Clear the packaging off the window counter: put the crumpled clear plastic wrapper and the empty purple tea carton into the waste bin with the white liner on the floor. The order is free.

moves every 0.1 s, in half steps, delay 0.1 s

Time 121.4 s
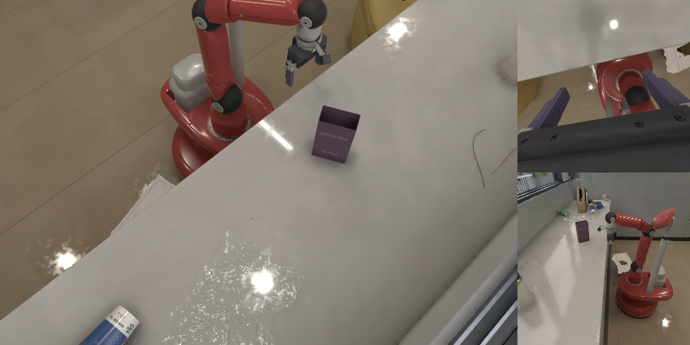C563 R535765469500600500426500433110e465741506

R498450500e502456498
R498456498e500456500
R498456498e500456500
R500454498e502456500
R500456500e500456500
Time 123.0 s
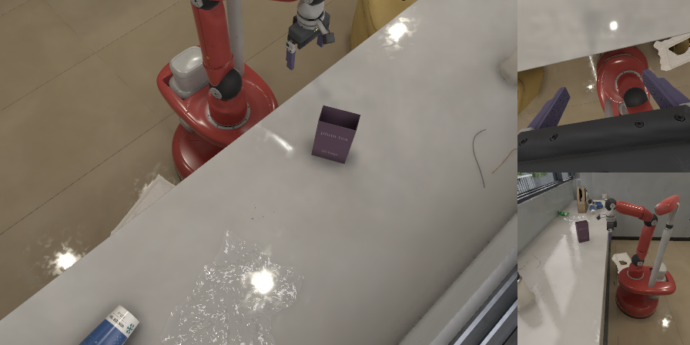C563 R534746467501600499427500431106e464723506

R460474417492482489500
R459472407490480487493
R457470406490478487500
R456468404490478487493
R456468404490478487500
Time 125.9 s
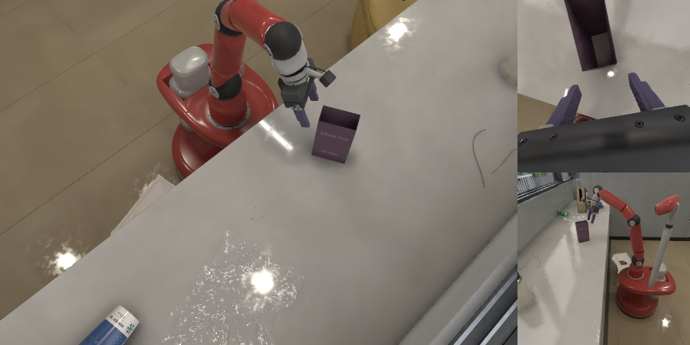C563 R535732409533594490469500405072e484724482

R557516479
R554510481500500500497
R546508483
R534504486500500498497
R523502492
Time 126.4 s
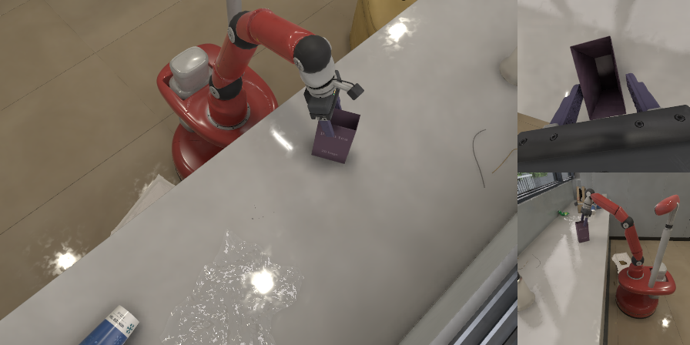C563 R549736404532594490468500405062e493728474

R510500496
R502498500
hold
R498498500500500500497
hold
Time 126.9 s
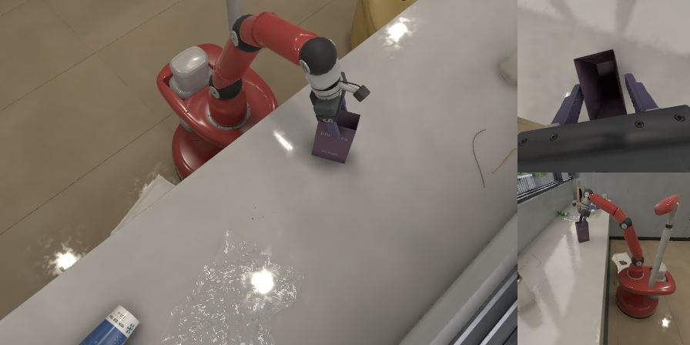C563 R552736403533594489468500405059e496729472

R496500501500500500497
hold
R498498500500500500497
hold
R498498500500500500497
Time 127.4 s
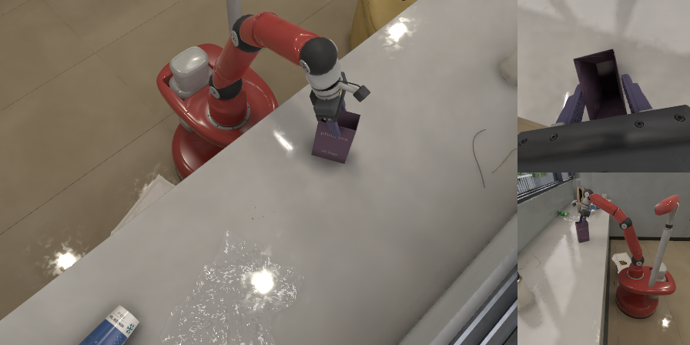C563 R552736403532594489468500405053e496729472

R496498501
R496498501500500500497
hold
R498500500500500498497
hold
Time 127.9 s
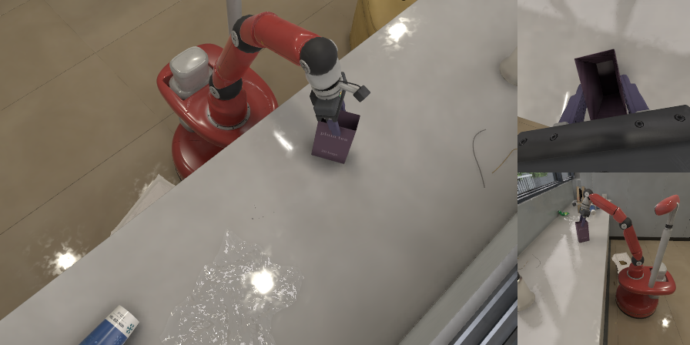C563 R552736403532594490468500405047e496729472

R498500500500500500497
hold
R498500500500500500497
hold
hold
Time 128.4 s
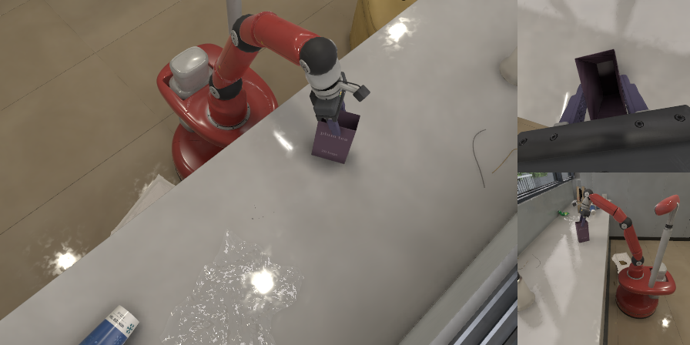C563 R552736403532594489468500405047e495729472

R494486503
R491470506
R477450510500504500500
R461442510500510498500
R430452505497518496500
R405470499497526496500
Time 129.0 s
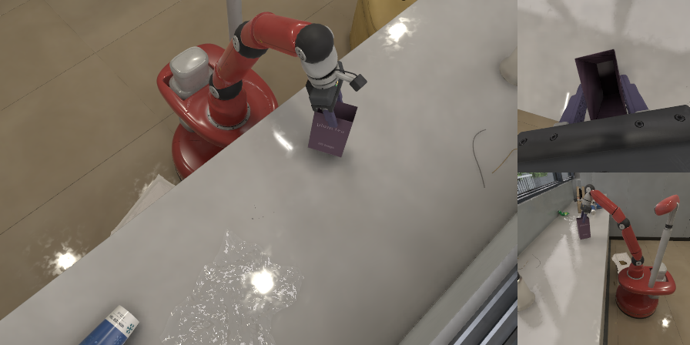C563 R547727405532594488465500406047e496730468

R392482495497532496500
R389492491497536496500
R389496489497536496500
R387496490495534497500
R387496490495532497500
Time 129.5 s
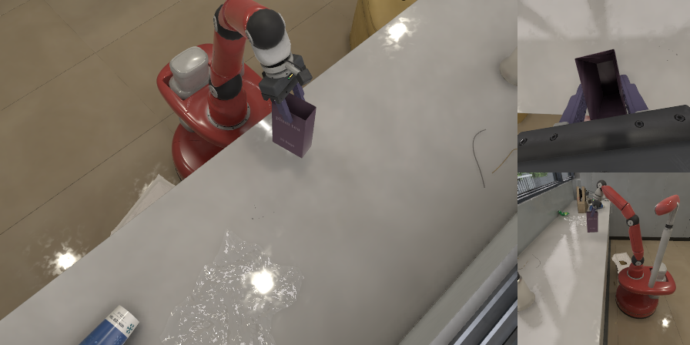C563 R518723403530592475437500422047e480724483

R388496494497530496500
R388498496500526498500
R388498498500522500500
R389498502500518500500
R389500506500514500500
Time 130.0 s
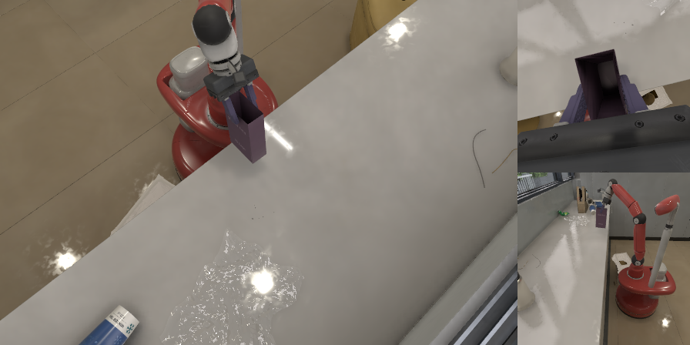C563 R488722401525591467420500440047e472722489

R390502507500510502500
R390504511503506504500
R391506513505500503500
R393508515505496503500
R393516517505494503500
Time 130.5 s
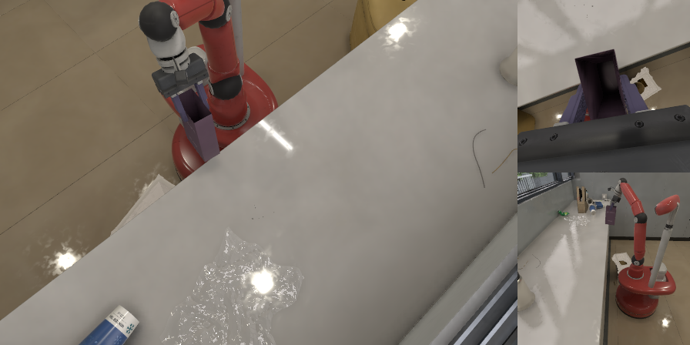C563 R461723403523592467417501444047e470723487

R396526521505494503500
R404542521505492503500
R414556522503490504500
R429574524503490504500
R443586523503490504500
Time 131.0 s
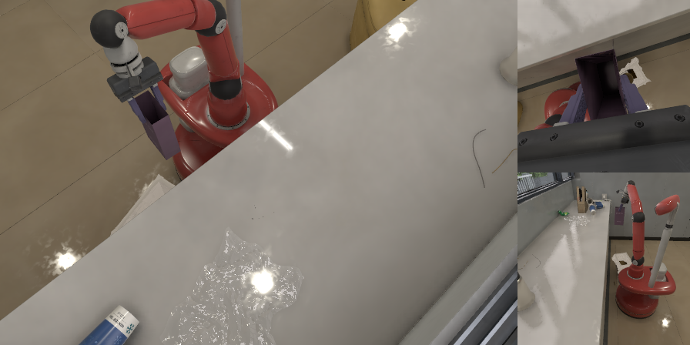C563 R433734408523593472422501438047e467723484

R459594523502490502500
R471600519500490502500
R479602520500490502500
R485602519500492502500
R485604519500492502500
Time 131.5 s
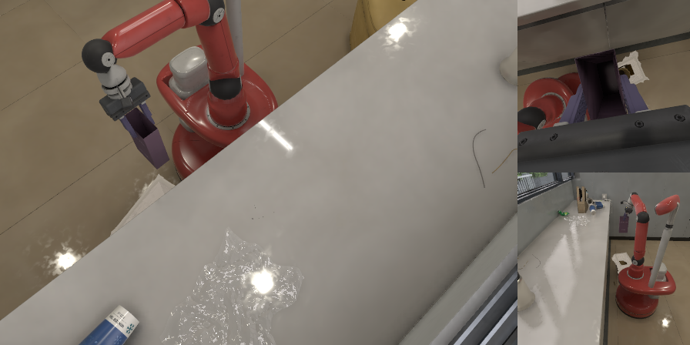C563 R424761414524594476428501430047e466722493

R485604519500490500500
R485604519500490500500
R484604517500492502500
R484604517500492502500
R483604519500490500500
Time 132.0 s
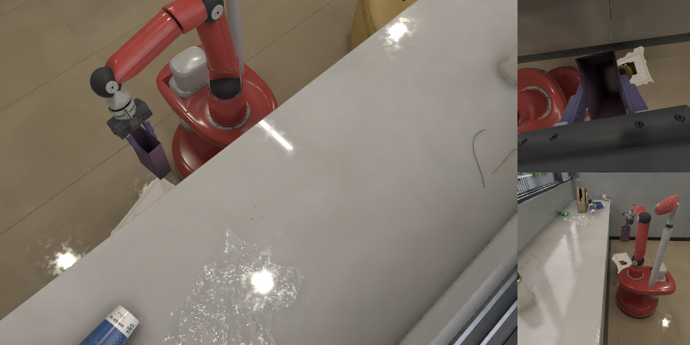C563 R420789418526594478434500424047e466722491

R483604519500490500500
R484604517500490502500
R484604517500492502500e499512431
R486604516500492502500
R488604514500492500500
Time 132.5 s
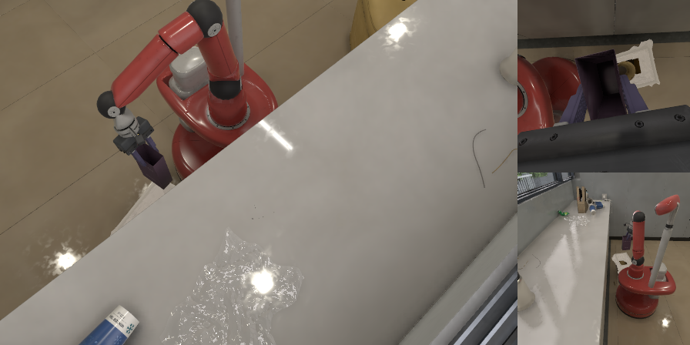C563 R415818423528594480441500419047e465725474

R488606512500494500500
R491606509500496502500
R495604507500496502500
R497594507
R499580504e473536444
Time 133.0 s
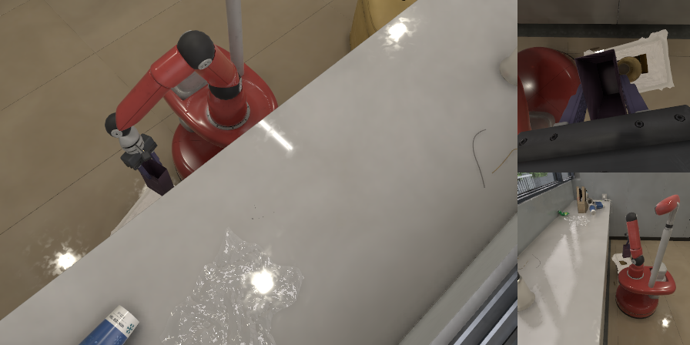C563 R413846425529594482446501416047e457734455

R500556502
R500536502
R500516500
R500504500
hold
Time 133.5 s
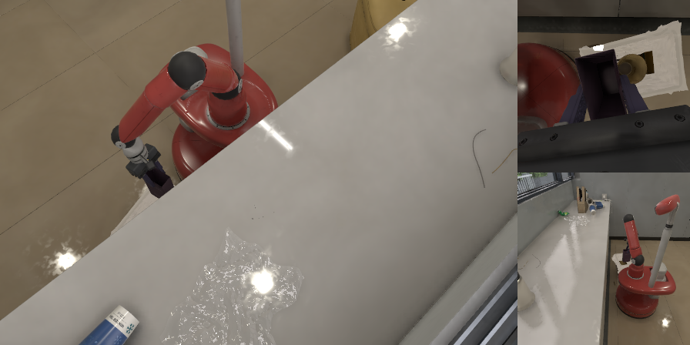C563 R413858426529594482446500416047e454739449

hold
hold
hold
R502498500
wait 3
R502512502
R502526500
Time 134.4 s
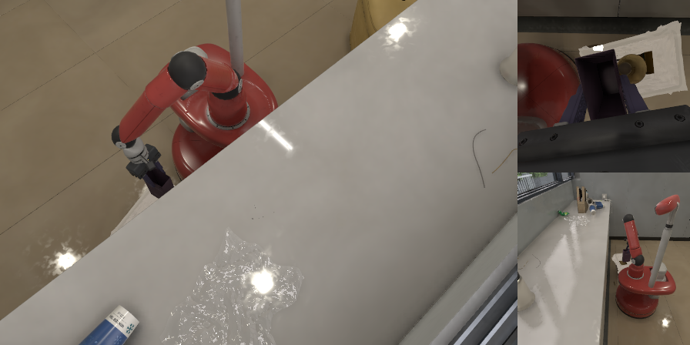C563 R413857425529594481446500416047e454738449

R502546500
R502560500500500498500
R502570500
R502572498e465548459
R504574497498498500500e465552459
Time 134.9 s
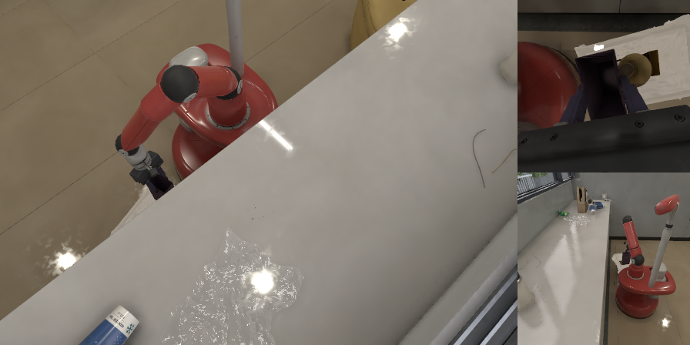C563 R413873425530594482446501416047e446748439

R504574497
R502572500500500500500
R500568498500500498500
R500564498502500498500
R500562498
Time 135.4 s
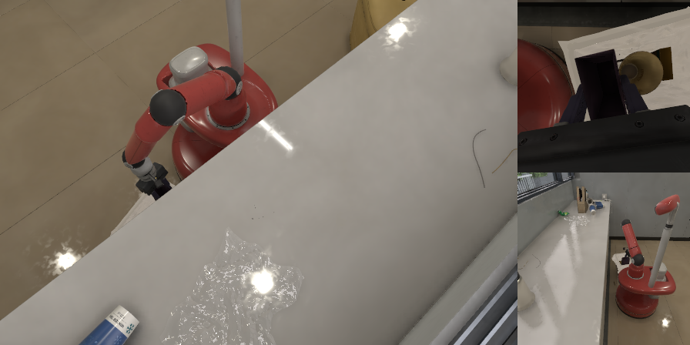C563 R414892424532593481446501416047e436762431

R498562498502500500500
R498562498504500499500e462548490
R500560498e457544499
R498556498502500498500e459544498
R500546498e471538497
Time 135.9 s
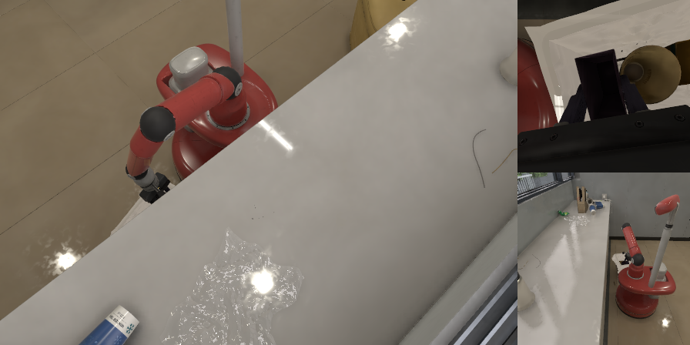C563 R414909424533593484447504416047e426775428

R500532498e480526499
R500514500
hold
hold
R500498500502500500510
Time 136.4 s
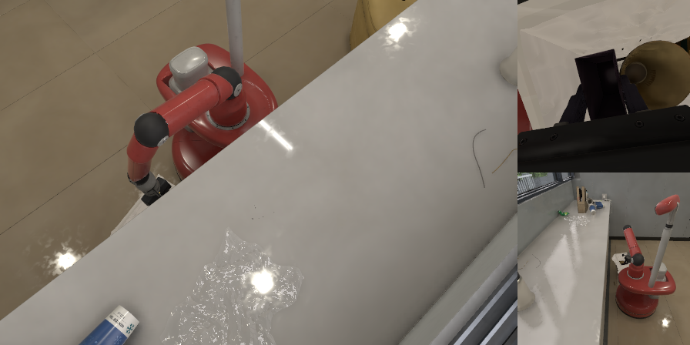C563 R413915423533593484447505416047e424779428

hold
hold
hold
hold
hold
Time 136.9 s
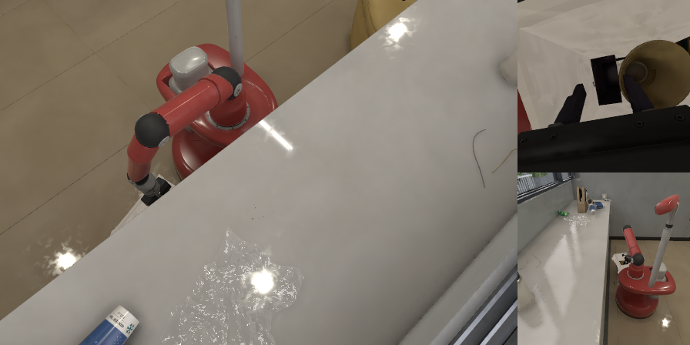C563 R413915423534593485447506416057e424779427

hold
hold
hold
hold
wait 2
R500486500
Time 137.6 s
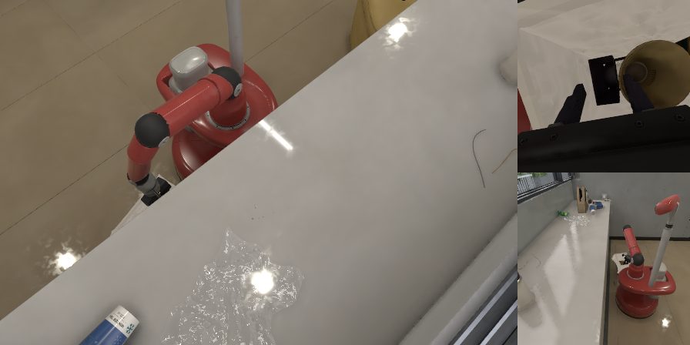C563 R413915423534593485447506416057e424779427

R500468500
R500442500
R500422502
R502404500500502500500
R504394497498502500503
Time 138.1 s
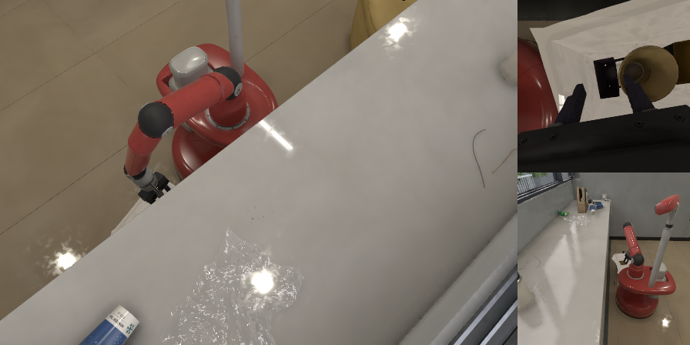C563 R413901423533593485446506416057e429769430

R505390495498506498500e553420538
R507388495497508496505e555424542
R511388490495512497500e555426550
R512388488493514497505e554428558
R514390486493516497500
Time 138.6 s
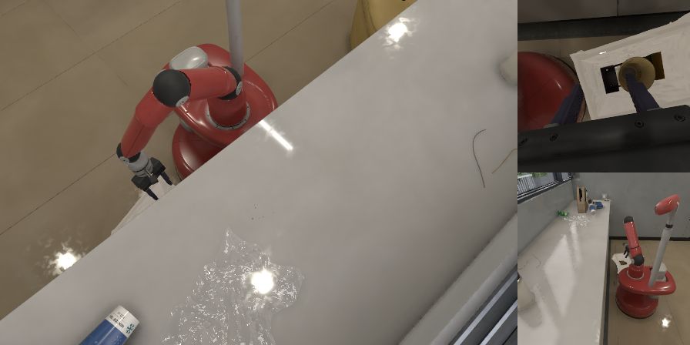C563 R415869421533592478439503421069e445744445

R514390486493516497504
R514388486493516495500
R514388486493516495504
R514390486493516495500
R514390486493516497505
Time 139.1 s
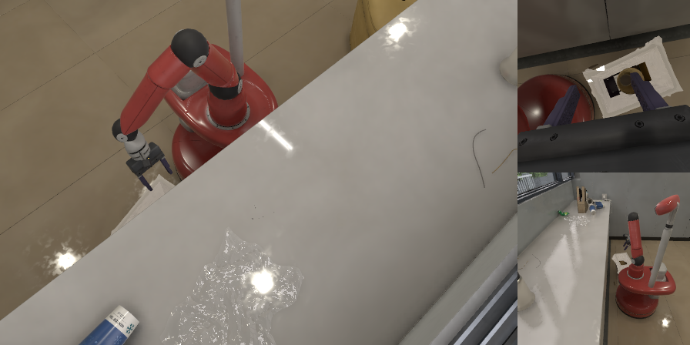C563 R419842418532590469429501430077e456731462

R514388486493516497500
R514388486493516497504
R512390486493518495500
R512390486493518495505
R514388486493516495500
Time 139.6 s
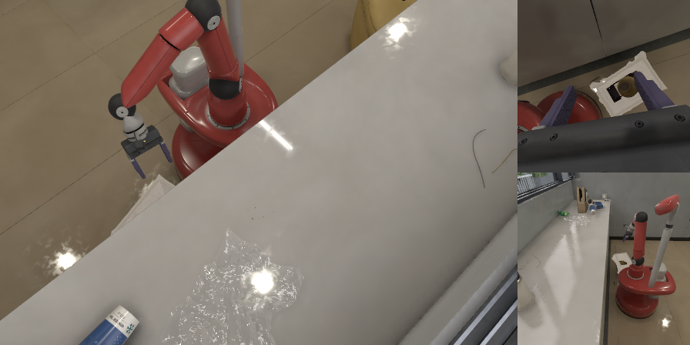C563 R422813414529586459418500442091e464723486

R514388486493516497504
R514390486493516497500
R514390486493516497505
R516390485493516495500
R515390481493516495505
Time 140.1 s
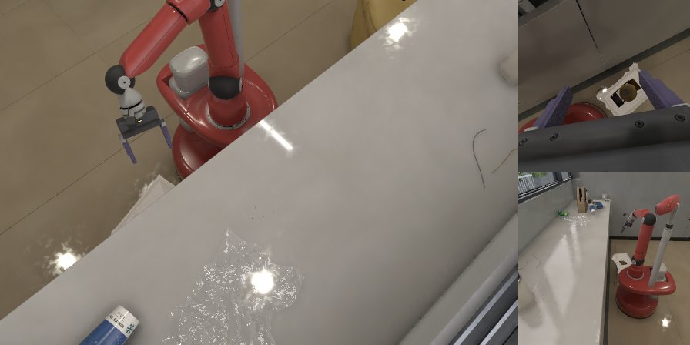C563 R426780410524583449410499457100e467722506

R520392474493516497500
R525398466493516497505
R533406452491516497500
R541416441491516497500
R549432427493516497500
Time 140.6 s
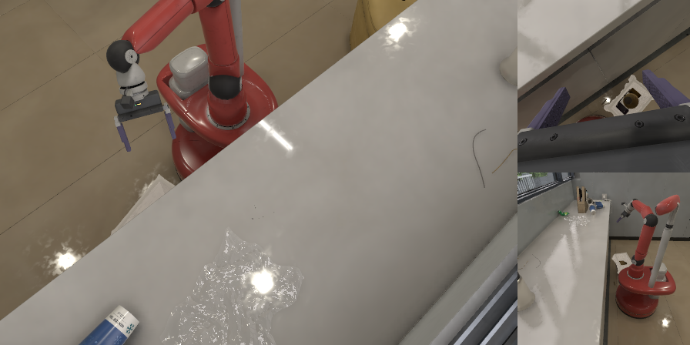C563 R432756401518579441405499469110e468722508

R554450418493514497500
R558468410493510497500
R560482407494508499500
R560496407496508499500
R562502407496506499500
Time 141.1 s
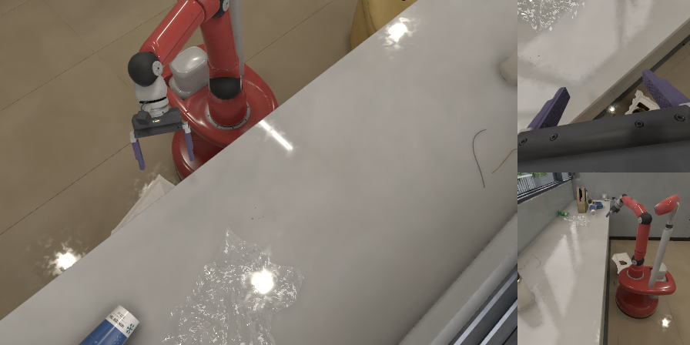C563 R449746376513576436402500481110e469722494

R560506407496506499500
R560506407496506501500
R560506407494506501500
R560506407494506499500
R558506410496506499500
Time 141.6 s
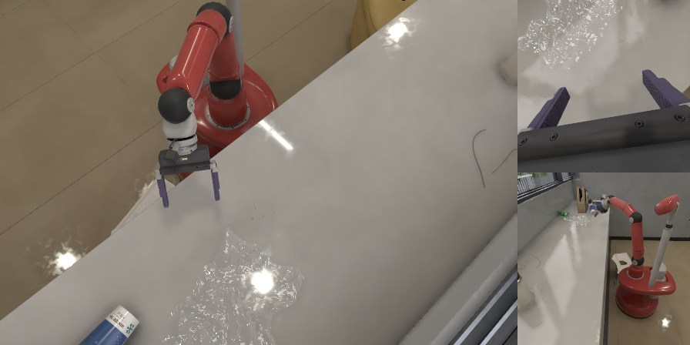C563 R465748351509573433401500486110e473725474

R558506410496506499500
R558506410496504499500
R555510410496504501500
R549518411496504501500
R539528417496504499500
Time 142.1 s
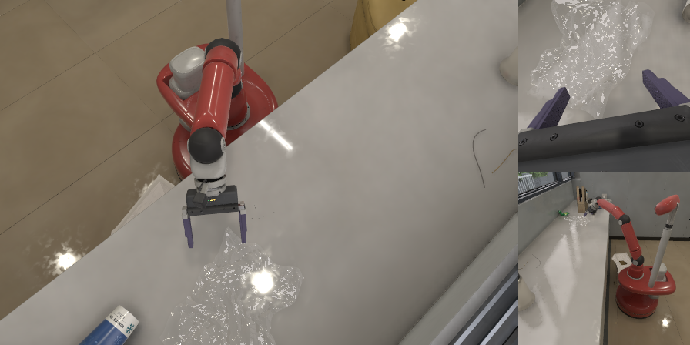C563 R481751327506572431400500491110e479736450

R526536425496504499500
R520540432
R513544439
R508546446
R502536461
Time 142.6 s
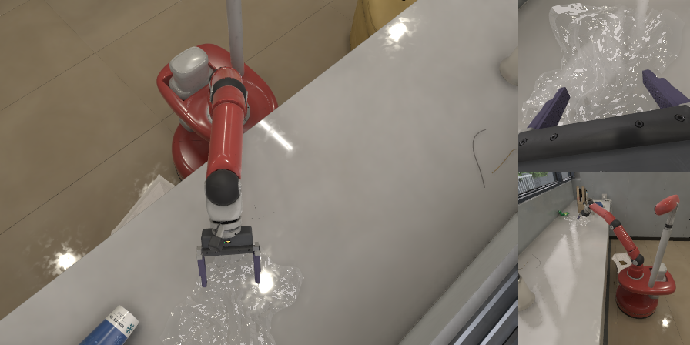C563 R486763309505571430400500493110e481751432

R502524475
R500508490
hold
R500496502
hold
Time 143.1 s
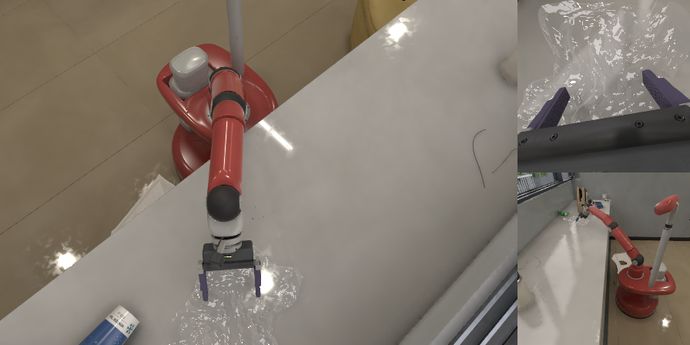C563 R486766305505571430400500493110e481755428

hold
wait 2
R499498504
hold
hold
R501496504
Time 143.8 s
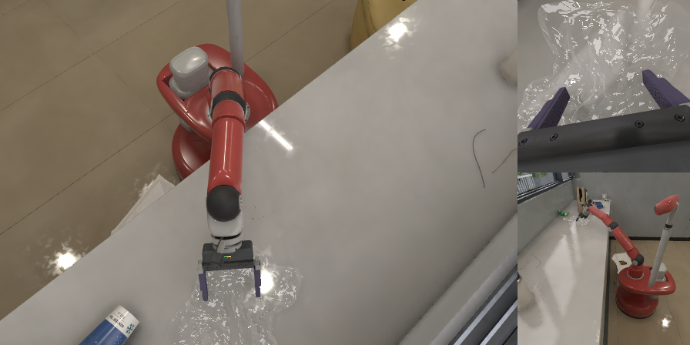C563 R486766305505571430400500493110e481754428

hold
hold
R500500502
R500504500
R502506498
R502506498
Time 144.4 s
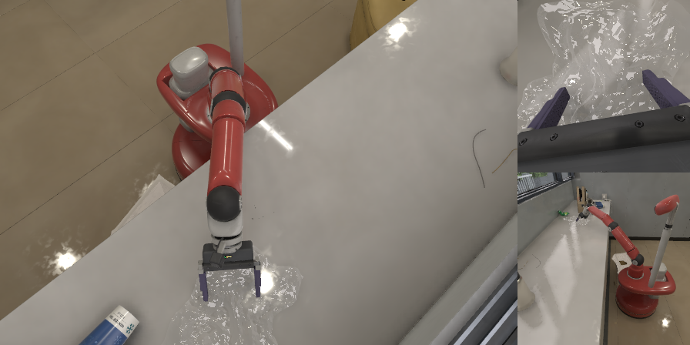C563 R486767305505571430400500493110e481754428

R500506498
R500506498
R500506498
R500506498
R500508500
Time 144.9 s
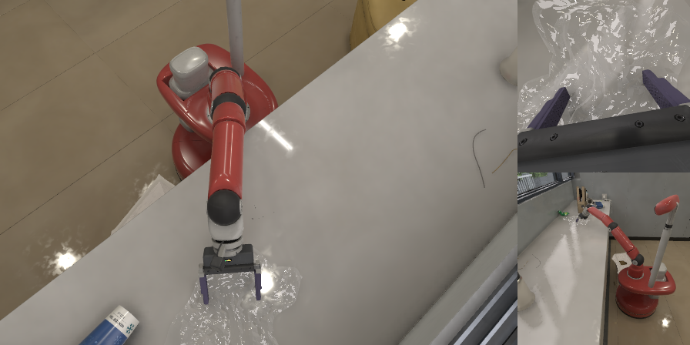C563 R486769303505571430400500493110e481755428

R500508502
R500512502
R500498502500500500500
hold
hold
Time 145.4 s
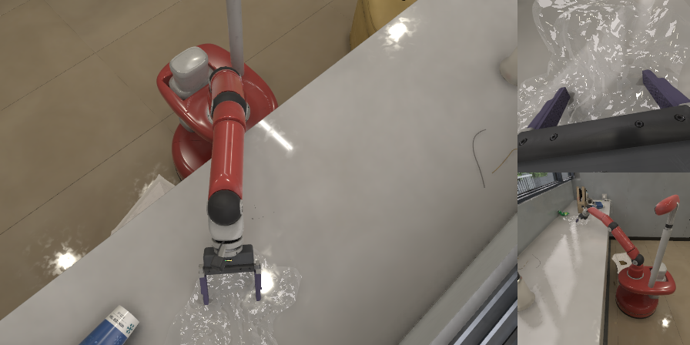C563 R486770303505570429400500493110e481755428

hold
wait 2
R500498502500500500490
R500498502500500500490
R500498502500500500490
R500498502500500500490
